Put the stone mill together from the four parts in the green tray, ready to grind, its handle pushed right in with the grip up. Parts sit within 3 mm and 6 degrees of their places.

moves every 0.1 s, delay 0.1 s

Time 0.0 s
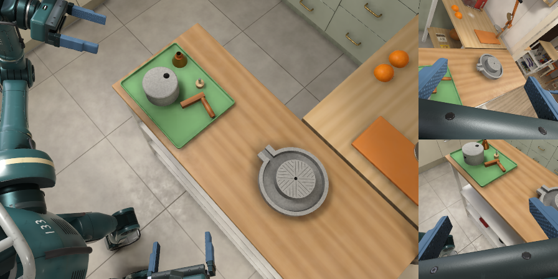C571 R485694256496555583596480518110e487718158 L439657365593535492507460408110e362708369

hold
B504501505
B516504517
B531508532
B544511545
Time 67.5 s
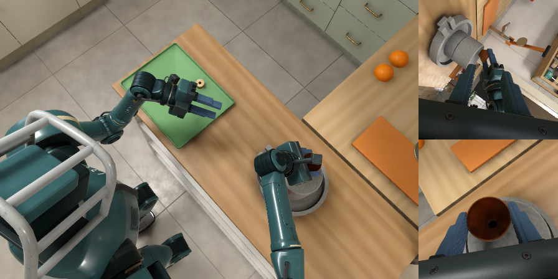C571 R576732311570569520526501403056e539683226 L506717345593530479534409524036e414763347

hold
R500500500500500500518
hold
R500500500
hold
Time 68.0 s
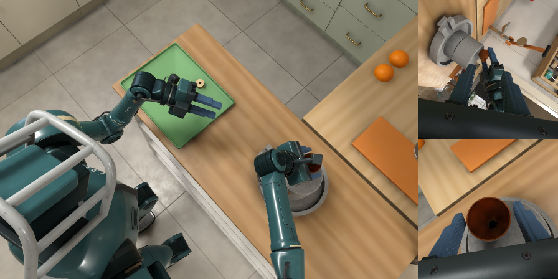C571 R576732311570568520526501403074e539683226 L506717345593530479534409524036e414763347

hold
hold
R495489498
R489476497
R483466497
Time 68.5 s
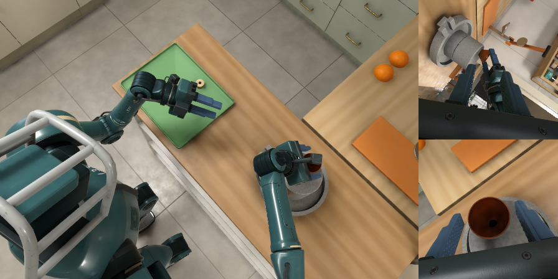C571 R573727310570568520526501403074e538681225 L506717345593530479534409524036e414763347

R478462500
R472461506e494477508
R468462511500501500500e492475516
R465462515
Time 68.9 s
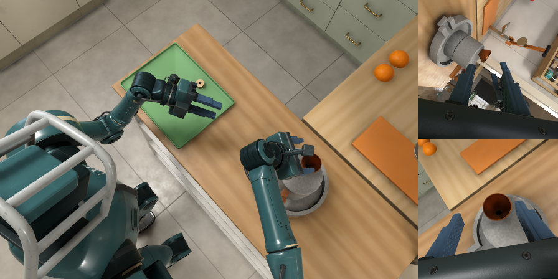C571 R561710313570568520526502403074e536671228 L506717345593530479534409524036e414763347

R466465515
R471471513
R478479511
R489490506
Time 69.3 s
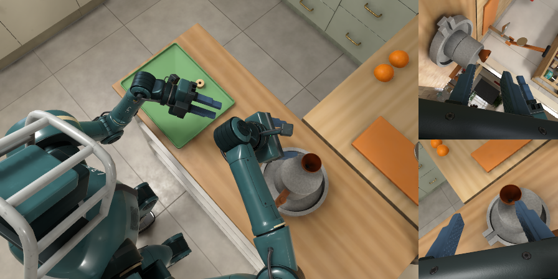C571 R548697319570569520526502403074e532664236 L506717345593530479534409524036e414763347

R497497502
hold
hold
R500500500
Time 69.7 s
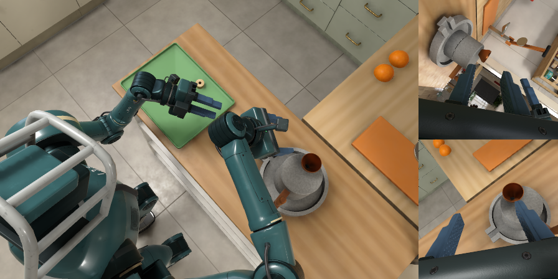C571 R548696319570569520525502403074e532663237 L506717345593530479534409524036e414763347

hold
hold
hold
hold
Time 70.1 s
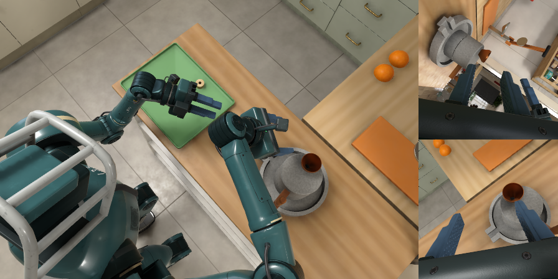C571 R548696319570569520525502403074e532663237 L506717345593530479534409524036e414763347

hold
hold
hold
hold
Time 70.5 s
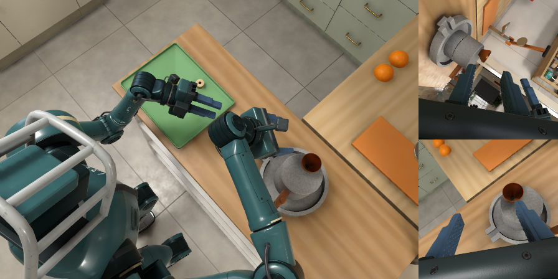C571 R548696319570569520525502403074e532663237 L506717345593530479534409524036e414763347

done
